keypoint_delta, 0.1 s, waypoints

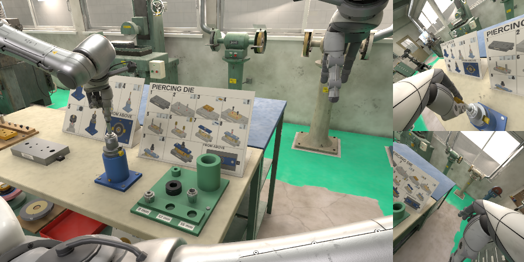R 249 149 487, 0 100 0, 41 0 91, 104, tips 9 -10 133, 25 112 135, 7 113 135, -11 113 131. L -288 310 750, 0 100 0, 51 0 -86, 0, tips 17 -38 134, 18 -61 135, 7 -49 68, -11 -46 60. Base. Camera 1400, -1 44 90, 100 3 0

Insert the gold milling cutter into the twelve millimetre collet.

R500500500500500500500500500t500500500 L500507500497500506502500498t501489496i501510497m500501500r500502501 B500500500
